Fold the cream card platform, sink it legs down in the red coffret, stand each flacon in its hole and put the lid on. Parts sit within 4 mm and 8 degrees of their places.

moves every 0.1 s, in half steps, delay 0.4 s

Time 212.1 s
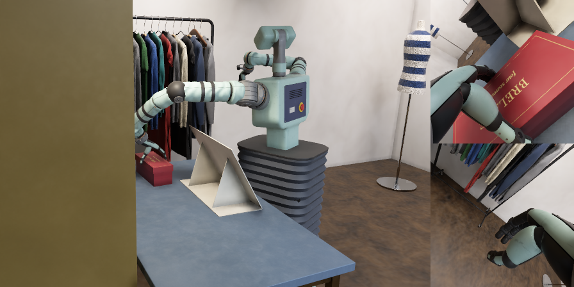C515 R542588895500600500473500596023t512522604i518557605m503558605e623552884 L432657728500600498412499452080t514521598i518400596m504401601e463568698

L502480500i500504503
L502458498
L506436501
L512422501
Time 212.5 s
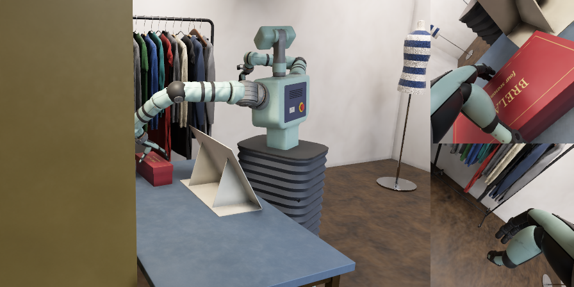C515 R542588895500600500473500596023t512522604i518557605m503558605e623552884 L432657728500600498412499452080t512525595i518393593m504396597e463568698

L528416505
L545418508
L557422510
L561428510
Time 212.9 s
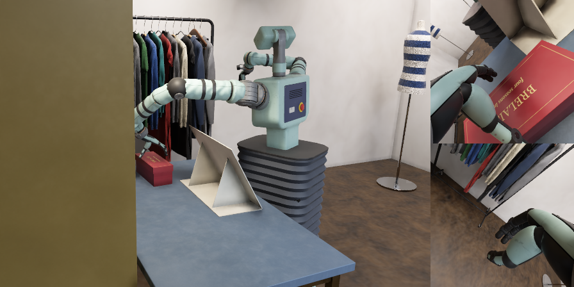C515 R542588895500600500473500596023t512522604i518557605m503558605e623552884 L432648728500600498412499452080t513525595i518397595m504396597e464563695

L551444509
L537460508
L522476504
hold
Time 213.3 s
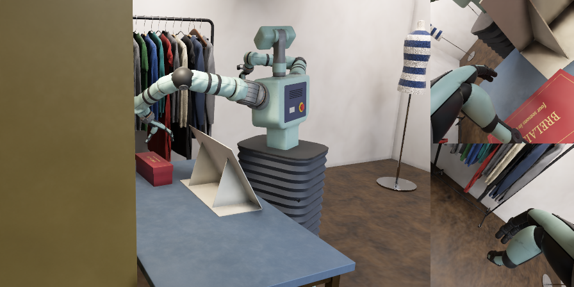C515 R542588895500600500473500596023t512522604i518557605m503558605e623552884 L441631730499600498412498452080t512525595i518397596m504396597e470551685

hold
hold
hold
hold
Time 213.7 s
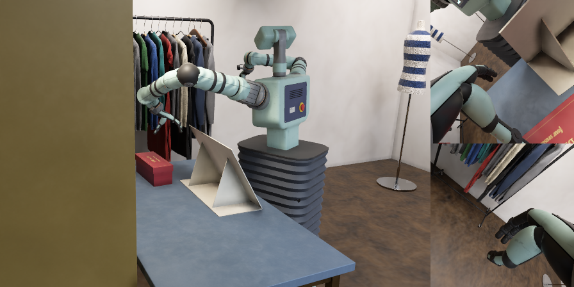C515 R542588895500600500473500596023t512522604i518557605m503558605e623552884 L449622732499600498412498452080t512525595i518397596m504396597e475548678

hold
hold
hold
hold
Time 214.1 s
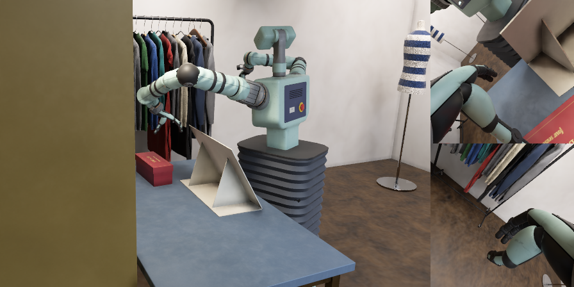C515 R542588895500600500473500596023t512522604i518557605m503558605e623552884 L449622732500600498412499452080t512525595i518397596m504396597e475548679

hold
hold
hold
hold
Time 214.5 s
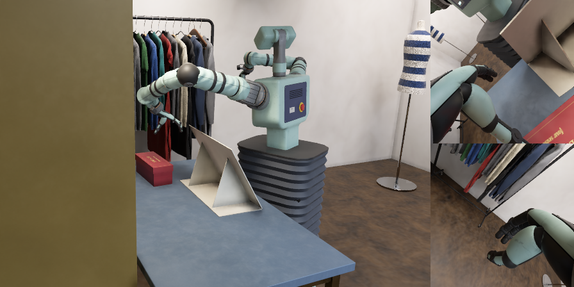C515 R542588895500600500473500596023t512522604i518557605m503558605e623552884 L449622732500600498412499452080t512525595i518397596m504396597e475548679

hold
hold
hold
hold
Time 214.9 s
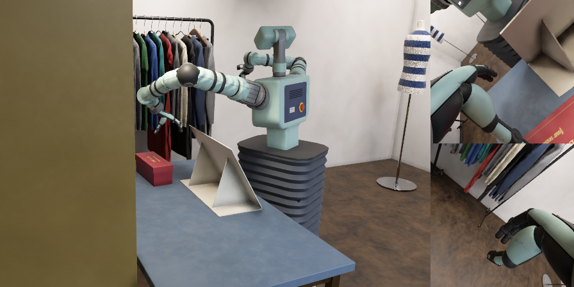C515 R542588895500600500473500596023t512522604i518557605m503558605e623552884 L449622732500600498412499452080t512525595i518397596m504396597e475548679

done
